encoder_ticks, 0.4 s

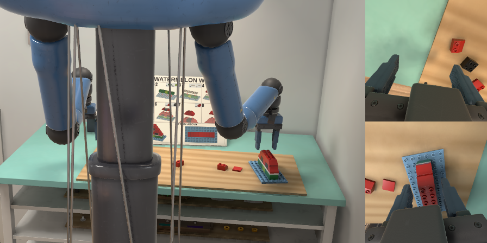R joints 34 22 85 0 -106 -39, 481 -490 98, 0 0 -100, 8 -100 0, 53. L joints -3 14 99 0 -113 3, 508 194 112, 0 0 -100, 0 -100 0, 94. Torso joints 725. Base. Camera -1290 -69 767, 95 -6 -31, -5 -100 4
2440,2299,3009,2051,837,1606,53,2015,2204,3179,2048,761,2081,94,725,0,0,2048

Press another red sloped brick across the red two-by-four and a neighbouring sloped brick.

2396,2290,3074,2047,776,1581,53,2015,2204,3178,2048,762,2081,94,725,0,0,2048
